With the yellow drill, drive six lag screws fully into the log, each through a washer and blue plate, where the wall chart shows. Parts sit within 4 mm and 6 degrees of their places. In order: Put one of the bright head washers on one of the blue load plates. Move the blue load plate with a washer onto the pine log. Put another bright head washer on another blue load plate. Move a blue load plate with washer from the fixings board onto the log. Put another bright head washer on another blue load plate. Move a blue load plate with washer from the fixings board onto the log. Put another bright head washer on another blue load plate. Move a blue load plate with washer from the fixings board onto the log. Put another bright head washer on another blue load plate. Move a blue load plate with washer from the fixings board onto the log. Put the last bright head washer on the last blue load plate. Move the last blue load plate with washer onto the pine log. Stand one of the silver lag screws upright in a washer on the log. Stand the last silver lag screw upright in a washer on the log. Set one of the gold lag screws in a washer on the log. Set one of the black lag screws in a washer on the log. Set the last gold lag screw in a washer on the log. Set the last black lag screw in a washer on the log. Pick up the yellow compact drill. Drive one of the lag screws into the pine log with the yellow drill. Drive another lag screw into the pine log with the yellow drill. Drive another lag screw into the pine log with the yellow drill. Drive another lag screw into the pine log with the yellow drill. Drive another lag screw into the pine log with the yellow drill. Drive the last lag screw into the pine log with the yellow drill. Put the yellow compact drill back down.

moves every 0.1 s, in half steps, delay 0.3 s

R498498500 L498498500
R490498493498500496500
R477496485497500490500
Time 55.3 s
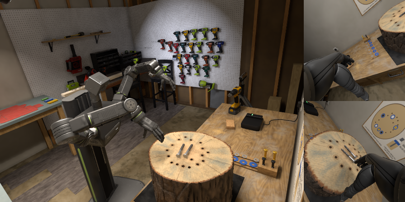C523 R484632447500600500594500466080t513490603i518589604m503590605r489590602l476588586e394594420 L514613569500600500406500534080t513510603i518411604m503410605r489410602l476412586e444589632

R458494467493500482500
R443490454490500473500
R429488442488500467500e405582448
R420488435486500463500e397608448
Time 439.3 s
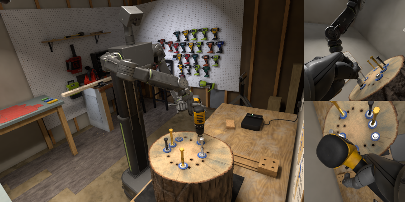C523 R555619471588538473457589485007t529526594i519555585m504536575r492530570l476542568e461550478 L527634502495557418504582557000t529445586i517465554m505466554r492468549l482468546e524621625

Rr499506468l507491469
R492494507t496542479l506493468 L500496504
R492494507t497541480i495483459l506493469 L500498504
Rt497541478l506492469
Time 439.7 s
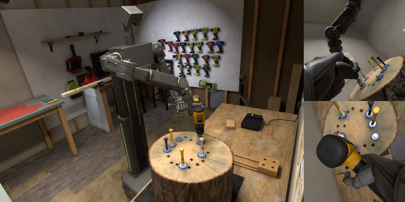C523 R555619471588538473457589485005t529528594i520555585m504536575r492529569l476542568e461550478 L526634502495557418504582557000t529445586i517465554m505466554r492468549l481468546e524621625

Rl506493468
Rt497542479 L498498502
Rt497541478l506493469 Ll501500500
Rt497541479l506491469
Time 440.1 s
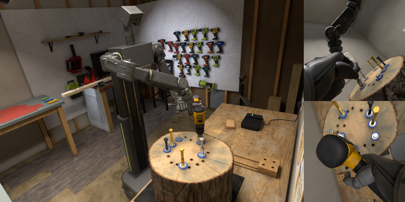C523 R555619471588538473457589486004t529528594i520555585m504536574r492529569l476542568e461550478 L527634502495557418504582557000t529445586i517465554m505466554r492468549l481469546e524621625

Rt498540479l506493468
Rt498540479l506493469
Rl506492469
Rl506493468
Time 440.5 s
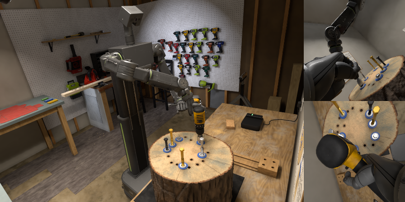C523 R555620471588538473457589485004t529529593i520555585m504536574r492529569l476542568e461550478 L527634502495557418504582557000t529445586i517465554m505466554r492468549l482468546e524621625

Rt496541479
Rl506492469
Rl506491469 Ll499500500
Rt498539480l506493468
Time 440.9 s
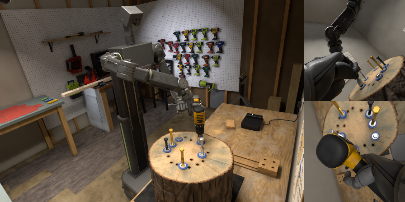C523 R555620471588538473457589485004t529529593i520555585m504536574r492529569l476542568e461550478 L527634502495557418504582557000t529445586i517465554m505466554r492468549l482468546e524621625

Rl506492469
hold
Rl505493469
Rt497539481l506492469
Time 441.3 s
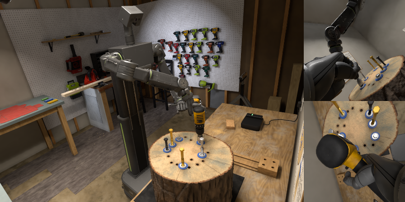C523 R555620471588538473457589485004t529529593i520555585m504536574r492529569l476542568e461550478 L527634502495557418504582557000t529445586i517465554m505466554r492468549l481468546e524621625

Rt496540479
Rt496541479l506491469
Rt497539481l506493469 Ll501500500
Rt498540479
